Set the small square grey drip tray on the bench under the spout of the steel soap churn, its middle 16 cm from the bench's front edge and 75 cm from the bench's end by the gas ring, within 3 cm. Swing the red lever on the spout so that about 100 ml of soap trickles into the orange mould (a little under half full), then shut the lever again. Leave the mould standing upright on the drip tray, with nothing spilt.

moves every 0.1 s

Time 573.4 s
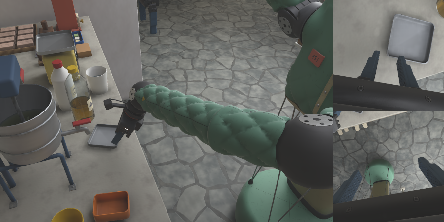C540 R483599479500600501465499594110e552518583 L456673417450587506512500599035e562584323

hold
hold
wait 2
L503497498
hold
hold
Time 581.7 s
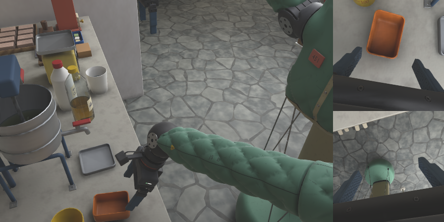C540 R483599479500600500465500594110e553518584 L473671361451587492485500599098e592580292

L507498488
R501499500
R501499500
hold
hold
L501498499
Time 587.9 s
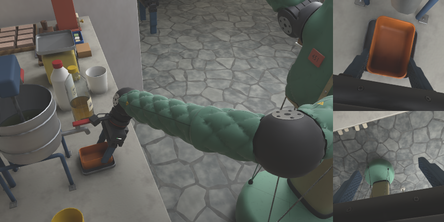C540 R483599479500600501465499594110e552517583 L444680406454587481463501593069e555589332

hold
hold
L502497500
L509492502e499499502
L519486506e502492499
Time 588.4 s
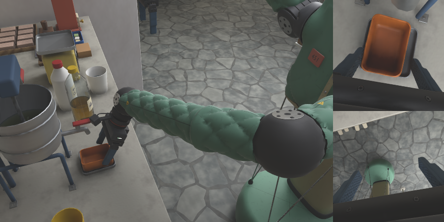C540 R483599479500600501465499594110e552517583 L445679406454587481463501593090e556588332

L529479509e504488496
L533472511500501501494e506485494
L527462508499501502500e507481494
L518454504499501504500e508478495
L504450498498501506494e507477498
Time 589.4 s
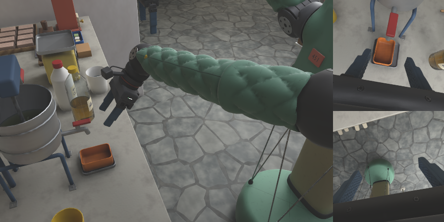C540 R483599479500600501465499594110e552518583 L450639407440577478465500594066e565564327

L473489488500500501494e491507510
L477504490
L484513493500500501494
L489512495
L495506497500500500494
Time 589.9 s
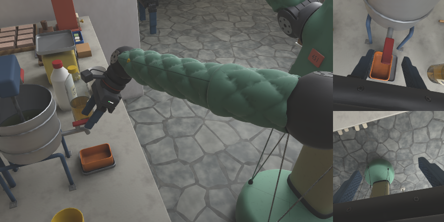C540 R483599479500600501465499594110e552518583 L439640402440577478465500594054e562567329

hold
hold
hold
hold
hold
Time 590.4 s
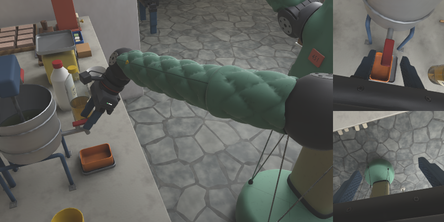C540 R483599479500600501465499594110e553518583 L438641402440577478465500594048e562568329

L502499497499500501497
L503498496499500501496
hold
L502498498500500500496
hold
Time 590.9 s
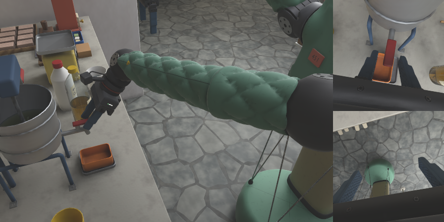C540 R483599479500600501465499594110e553518583 L439641401439576477465500594040e562568329

L501498499500500500496
hold
L501498499500500500496
hold
L502499500500500500496
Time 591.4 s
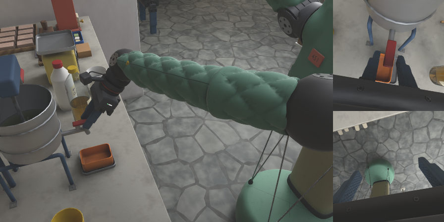C540 R483599479500600501465499594110e553518583 L439641401440576477465500594032e562568329

hold
L502498500500500500496
hold
L501498499500500500496
hold
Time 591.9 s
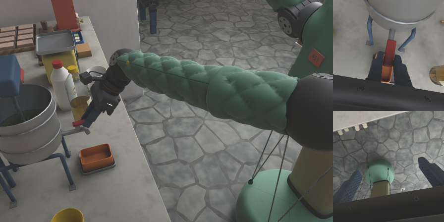C540 R483599479500600501465499594110e553518583 L439641401440576477465501594020e562568329

L502499499500500500496
hold
L502498499500500500496
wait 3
L502498500500497500500
L501498500500493501500
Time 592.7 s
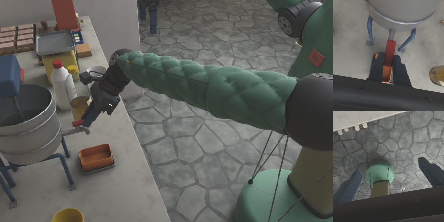C540 R483599479500600501465499594110e553518583 L439641401440576477464500593018e562568329

L501498502500487501500e487502521
L500498503500484500500
L500498503500482500500
L500498503500482500500
L499498502500482500500
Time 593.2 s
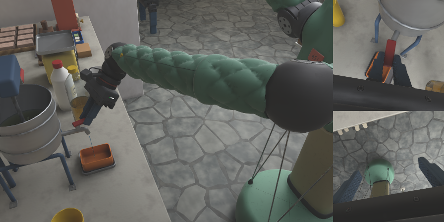C540 R483599479500600501465499594110e553517583 L438641403449576461440500580018e556567339

R502498499 L499498502500482500500e484508530
L499498502500482501500
L499498502500482501500
L498498502501482500500
L498498501501482500500e485512531
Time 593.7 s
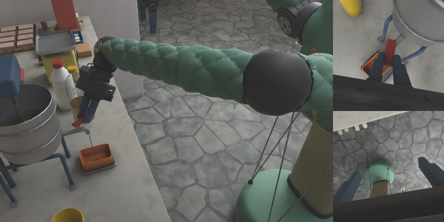C540 R483599479500600501465499594110e553517583 L437641404462576447419500559018e550569351

L498498501500482501500
L498498501500482501500
L498498501500483501500
L498498501500483501500
L498498500500486500500
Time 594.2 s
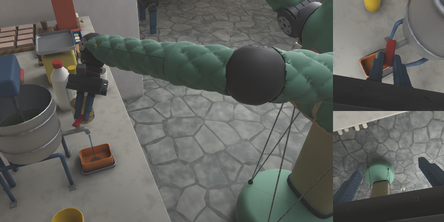C540 R483599479500600501465499594110e552517583 L435641405483576438403500526018e545574364

L499498500500490500500
hold
L501498499500499501500
L501498499
hold
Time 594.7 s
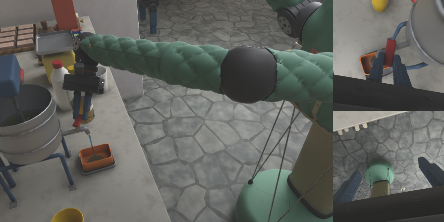C540 R483599479500600501465499594110e553517583 L434641405489576437401500517018e544575367

hold
hold
hold
hold
hold
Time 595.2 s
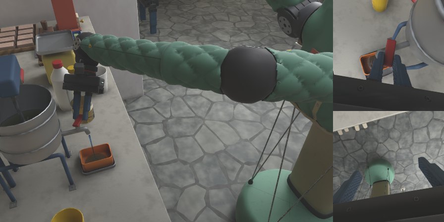C540 R483599479500600501465499594110e553517583 L434641405489576437401500517018e544576367

hold
hold
hold
hold
hold
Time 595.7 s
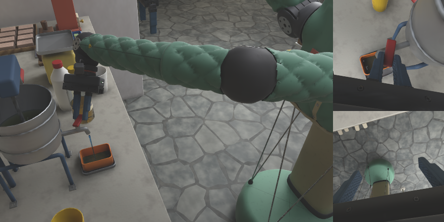C540 R483599479500600501465499594110e553517583 L434641405489576437401500517018e544576367

hold
hold
hold
hold
hold
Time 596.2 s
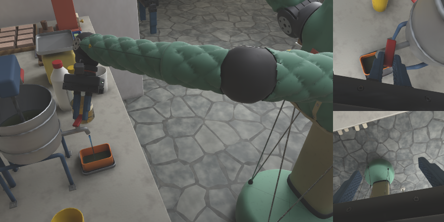C540 R483599479500600501465499594110e553517583 L434641405489576437401500517018e544576367

hold
hold
hold
hold
hold
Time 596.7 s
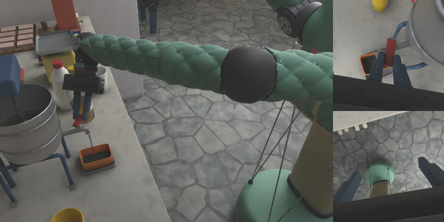C540 R483599479500600501465499594110e553517583 L434641405489576436401500517018e544576367

hold
hold
hold
hold
hold
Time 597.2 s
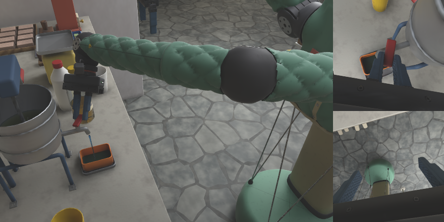C540 R483599479500600501465499594110e553517583 L434641405489576436401500517018e544576367

hold
hold
hold
hold
hold
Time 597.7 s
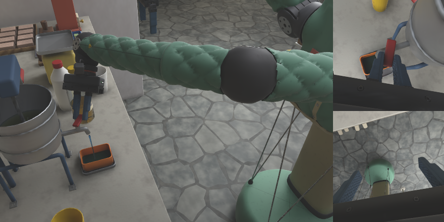C540 R483599479500600501465499594110e553517583 L434641405489576436401500517018e544576367

hold
hold
hold
hold
hold
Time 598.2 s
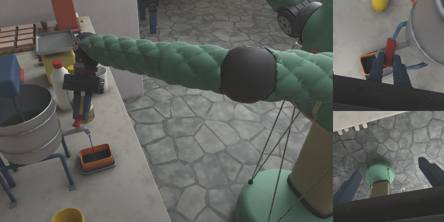C540 R483599479500600501465499594110e553517583 L434641405489576436401500517018e544576367

hold
hold
hold
hold
hold
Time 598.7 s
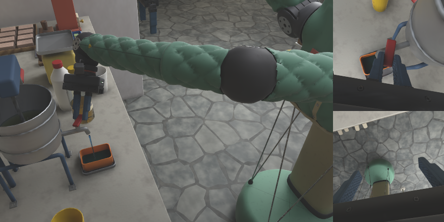C540 R483599479500600501465499594110e553517583 L434641405489576436401500517018e544576367

hold
hold
hold
hold
hold
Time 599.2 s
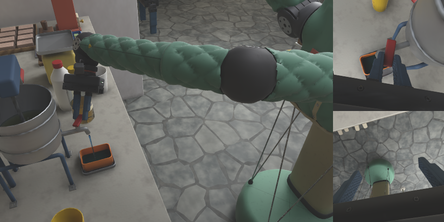C540 R483599479500600501465499594110e553517583 L434641405489576436401500517018e544576367

hold
hold
hold
hold
hold
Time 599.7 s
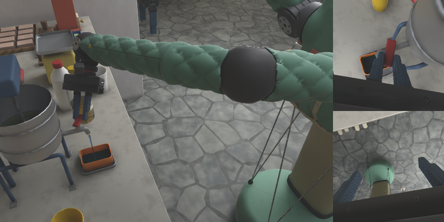C540 R483599479500600501465499594110e553517583 L434641405489576436401500517018e544576367

hold
hold
hold
hold
hold
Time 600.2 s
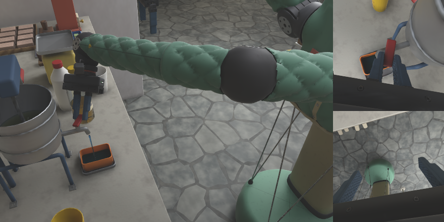C540 R483599479500600501465499594110e553517583 L434641405489576436401500517018e544576367

hold
hold
hold
hold
hold
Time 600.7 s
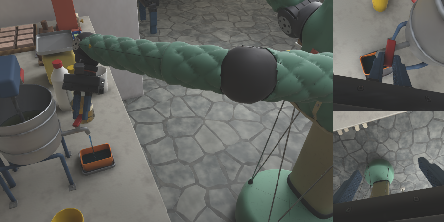C540 R483599479500600501465499594110e553517583 L434641405489576436401500517018e544576367

hold
hold
hold
hold
hold
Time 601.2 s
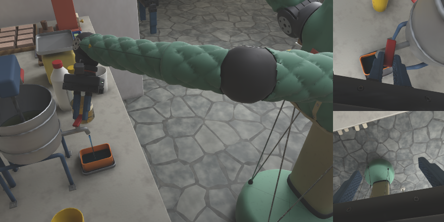C540 R483599479500600501465499594110e553517583 L434641405489576436401500517018e544576367

hold
hold
hold
L501498499500501500500
L502498499500504500500e498502506
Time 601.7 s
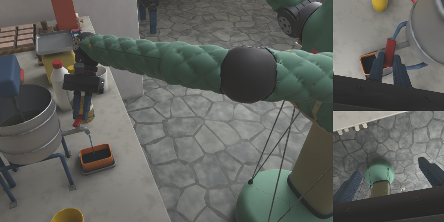C540 R483599479500600501465499594110e552517583 L434641405489576436401500517018e544576367

L503498499500509500500
L504498499500514500500
L504498498500517500500
L505498498500518500500
L505498497500519500500
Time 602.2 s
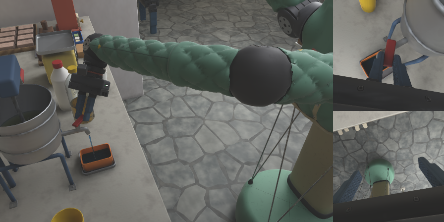C540 R483599479500600501465499594110e552517583 L436641404477576440407500536018e547571359

L505498497500519500500e508496481
L504498497500519500500
L504498497500519500500
L504498496500519500500
L504498496500518500500
